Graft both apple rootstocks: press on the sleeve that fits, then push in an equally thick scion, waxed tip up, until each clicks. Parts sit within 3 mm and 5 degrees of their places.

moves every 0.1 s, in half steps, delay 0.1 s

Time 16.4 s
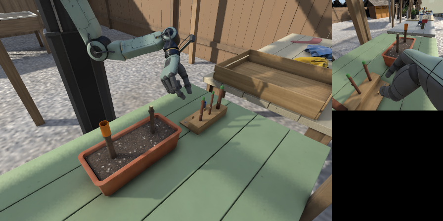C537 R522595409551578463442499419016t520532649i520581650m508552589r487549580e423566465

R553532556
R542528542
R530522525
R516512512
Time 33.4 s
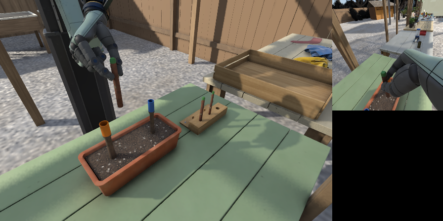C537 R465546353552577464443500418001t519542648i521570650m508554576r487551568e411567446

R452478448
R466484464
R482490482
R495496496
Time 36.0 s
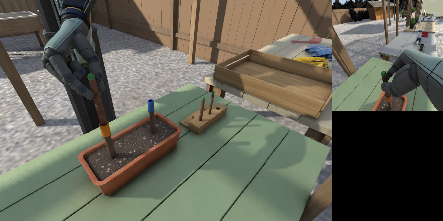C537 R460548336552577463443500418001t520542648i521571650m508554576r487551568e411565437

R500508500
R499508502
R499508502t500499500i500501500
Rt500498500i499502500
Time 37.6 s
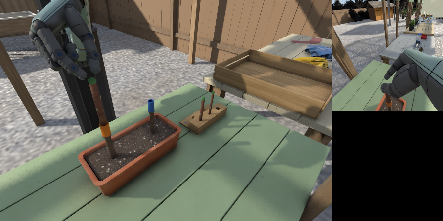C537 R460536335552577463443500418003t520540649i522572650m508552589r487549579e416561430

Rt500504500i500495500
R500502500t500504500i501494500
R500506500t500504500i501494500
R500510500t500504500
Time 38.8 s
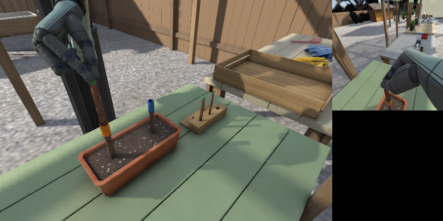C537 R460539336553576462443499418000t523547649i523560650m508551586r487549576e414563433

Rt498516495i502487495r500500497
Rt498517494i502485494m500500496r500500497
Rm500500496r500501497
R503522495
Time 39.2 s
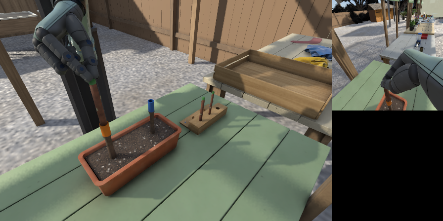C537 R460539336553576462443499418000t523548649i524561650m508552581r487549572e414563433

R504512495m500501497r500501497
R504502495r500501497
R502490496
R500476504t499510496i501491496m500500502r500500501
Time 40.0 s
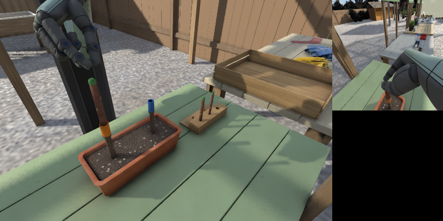C537 R461533341552577463443500418000t520542648i522571650m508553583r487548575e417561430

R562530565m500499504
R566548561t500498500m500500503
R567560554
R567566550
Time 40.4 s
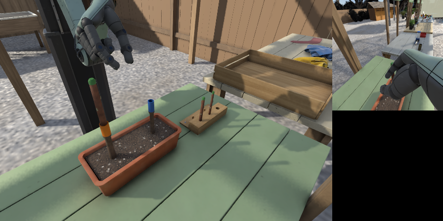C537 R475540356552577463442499418012t519535649i520578650m508552589r487548579e420564440

R566570547
R564570546
R564570546502498501500
R564570546
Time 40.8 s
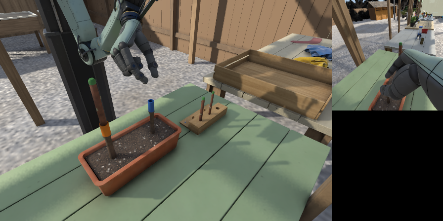C537 R488554365552577463442499418012t519534649i520578650m508552589r487548579e418567450

R563570548
R563568550
R564566553
R564562555
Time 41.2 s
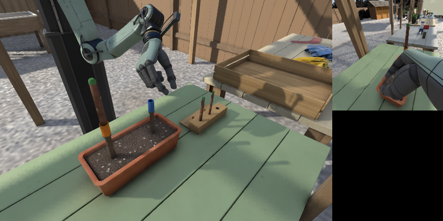C537 R504571378551578464443499418012t519534649i520578650m508552589r487548579e418567456

R563562554
R562558552
R558550546
R548540534502500501500
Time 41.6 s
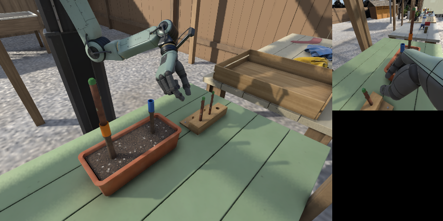C537 R518585390551578463443499418012t519534649i520578650m508552589r487548579e423566459

R535528519
R521514508
hold
hold
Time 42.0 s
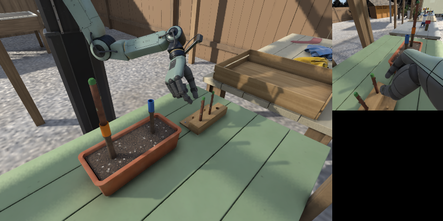C537 R525590393551578464442499418012t519534649i520578650m508552589r487548579e428564460

hold
R507504495
R514510489
R521514484
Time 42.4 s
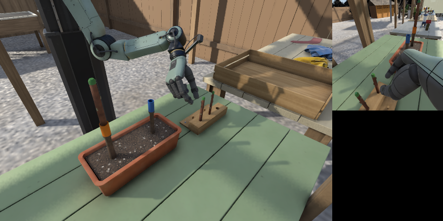C537 R526590393551578464443500418012t519534649i520578650m508552589r487548579e429564459

R524516483
R521512484
R518510486
R514508489
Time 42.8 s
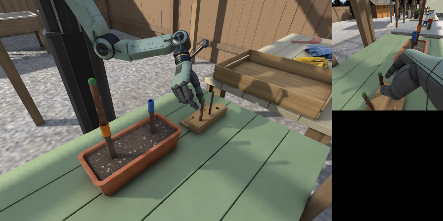C537 R531594389551578464443500418012t519534649i520578650m508552589r487548579e433562457

R510506494t500502500i500498500
Rt500506500i501495500
R503500499i501495500
Rt500505500i501495500
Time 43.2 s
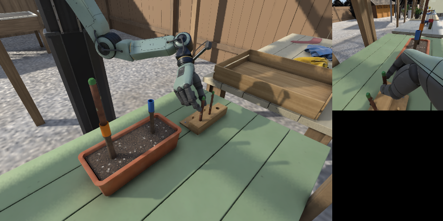C537 R533595388551578464443500418007t519538649i521575650m508552589r487548579e435561457

Rt500505500i500495500
R500500500t500505500i500495500
Rt500505500i500495500
Rt500501499i500498499
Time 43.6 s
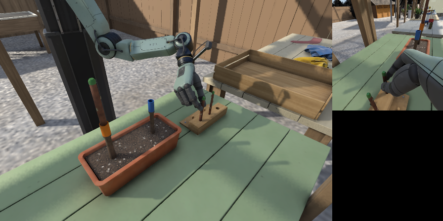C537 R533595388551578464443500418000t520543649i521570651m508552589r487548579e436561456

Rt500506498i501493498m500500499r500500499
Rt501512496i502488496m500499496r500500496
Rt502516495i503485495
R500498500m500500496r500500496
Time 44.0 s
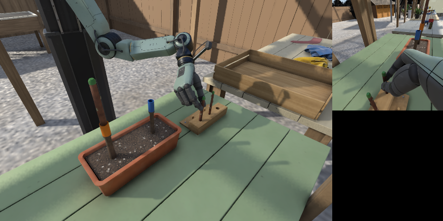C537 R533595388551578464443500418000t519544649i522568650m508552587r487548577e436561456

R500484500i503485495m500500496r500500497
R500466500m500500496r500500497
R498446499m500500496r500501497
R495432497t502515495i501485494m500500496r500501497
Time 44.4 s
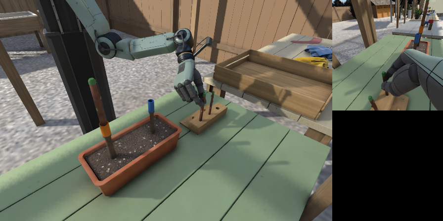C537 R533591388551578464443500418000t520544648i523568650m508552583r487548574e436561456

R479426492500498500500
R460428487500496500500m500500497r500501497
R441430480500496500500
R427430476500494500500m500501498r500501498
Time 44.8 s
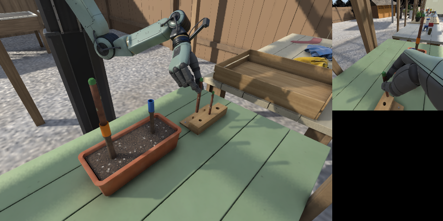C537 R527573386552578465445500417000t519544648i522568650m508552578r487550570e434561456

R418434472500492500500m500501498r500501498
R415440473500492500500
R416442471498492499500
R416446471500492500500
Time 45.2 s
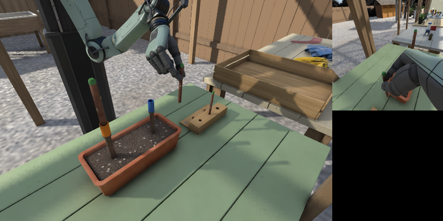C537 R511560381554578469449501414000t519544648i522568650m508553576r487551568e425565454

R413448469499492502500
R414448466499494502500
R421454460500494500500
R431460458
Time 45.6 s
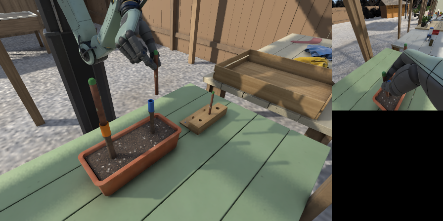C537 R489547373556578472455500410000t519544648i522568650m508553576r487551567e418567451

R447470462500498500500
R468480469499498502500
R484492483
R495498496
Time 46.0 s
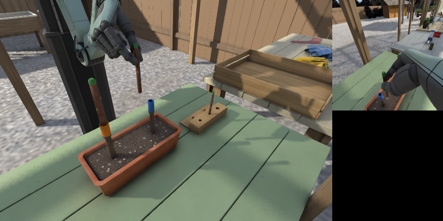C537 R479541365557578474458500409000t519544648i522568650m508553576r487551567e417566446

hold
hold
R512500494
R525500490
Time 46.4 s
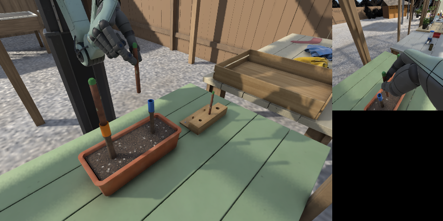C537 R479541365556578473457500409000t519544648i522568650m508553576r487551567e417566445

R533502487
R533506487
R525508490
R516510494t504515495m500501500r500501500
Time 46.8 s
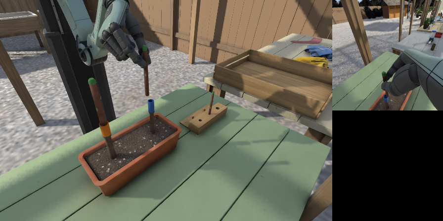C537 R486542362556578473457500410000t519544648i522568650m508553576r487551567e420564443

R508512497
R501514498
R498514499
R500514500
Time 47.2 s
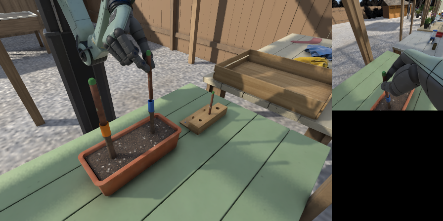C537 R488545361556578473457500410000t520544649i522568650m508554576r487552567e420565444

R500514500
R499514502
hold
R500502500
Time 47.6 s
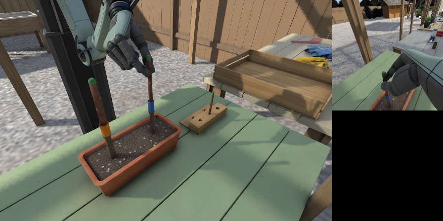C537 R488548361556578473457500410000t520544649i522568650m508554576r487552567e418565445

hold
hold
R500504500t502512496i502489496
R500506500t501504499i501496499
R500508500t500499500i500501500
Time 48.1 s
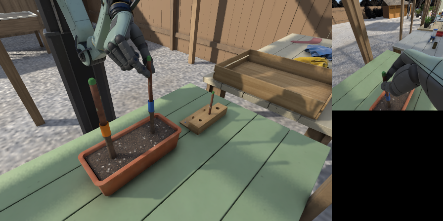C537 R488548361556578473457500410000t520544649i522568650m508554576r487552567e418566446

R500508500
R500506500t500499500
Ri500501500
Rt500497500i499503500
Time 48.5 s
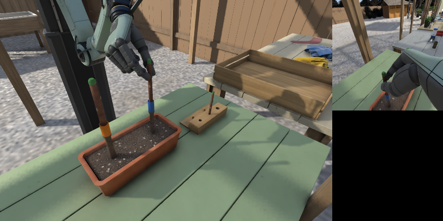C537 R488550361556578473457500410001t520542649i522570650m508554576r487552567e417566446

Rt500496500i499504500
R500492500m500500501r500500501
R500482500m500501504r500498505
R500468500m500499508r500497508
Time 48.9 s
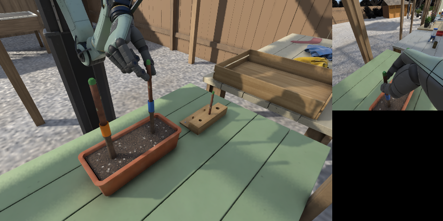C537 R488549361556578473457500410007t520538649i521573650m508554576r487552567e417566446

R500456500m500496507r500497508
R500452500m499499507r500499507
R500454500t500502500i500498500m499500507r500500505
R498468499t500505500i501494500
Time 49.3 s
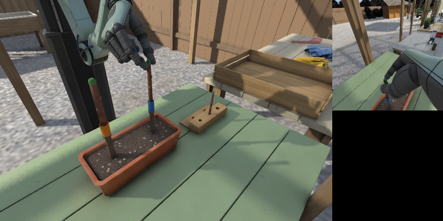C537 R488541361556578473457500410006t520538649i521574650m508551585r487548576e422563442

R497484496t500505500
R497492496t500505500i501494500
Rt500505500i501494500
R500506500t500505500i501494500
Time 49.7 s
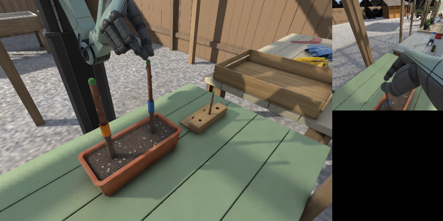C537 R487536361556578473457500410000t520543649i522568650m508552590r487549579e425562439

R502512501t499505500
R502516501t500503500
R500518500t500505498i500494498m500500499
R498520499t501511496i502488496m500500496r500500497
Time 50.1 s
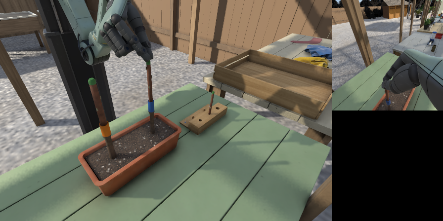C537 R487538361556578473457500410000t519547649i523564651m508553590r487549579e424562440

R497524501t500507497i501491497
R502528501t500508498m500500496r500500496
R504532500m500500497r500500497
R503532499
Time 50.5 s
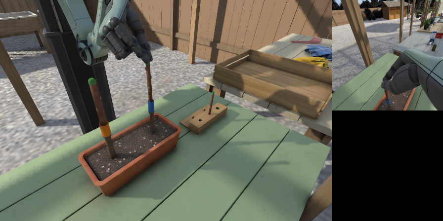C537 R487539361557577472457499410000t520547649i523562650m508553586r487549577e422563442

hold
hold
R505522498
R505512498
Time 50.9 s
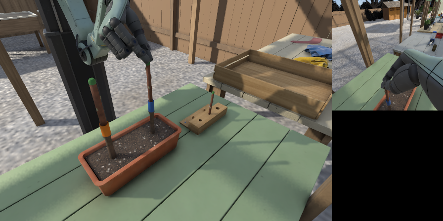C537 R487539361558576472457499410000t521546649i523561650m508553584r487549574e421564442

R505502498m500500501r500500501
R503488499i501494498
R490472502t500502498i500500499m500500502r500500502
R476462504t500492500i498511501m500500504r500500503
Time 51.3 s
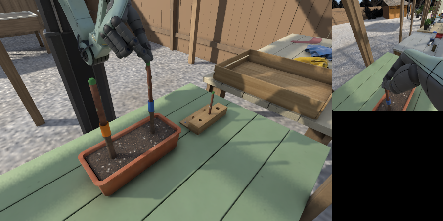C537 R487538361556578473457500410000t519547649i522562650m508553584r487549575e424563441

R454466503t500485500i497518500m500500505r500500504
R435480498t500485500i498517500
R420500491
R419516488t500496500
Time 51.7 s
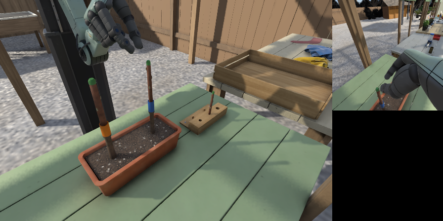C537 R478531361556578473457500410010t519535649i521577650m508553590r487549579e423562438

R435518491
R456516495
R479510497
hold
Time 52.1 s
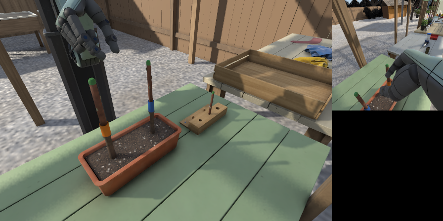C537 R463535359557578474458500409016t519531649i520581650m508553590r487549579e413565440

hold
R500500500
hold
hold
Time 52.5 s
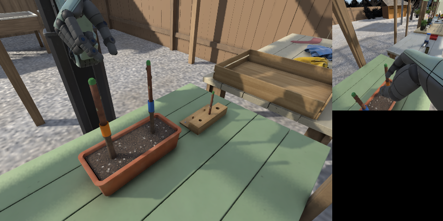C537 R463535359556578473457500410016t519531649i520581650m508553590r487549579e413565440

hold
hold
hold
hold
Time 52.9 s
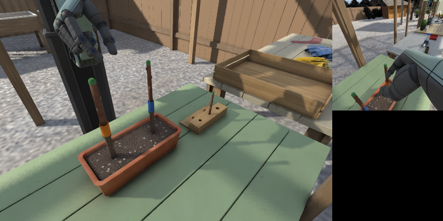C537 R463535359556578473457500410016t519531649i520581650m508553590r487549579e413565440

hold
hold
hold
hold
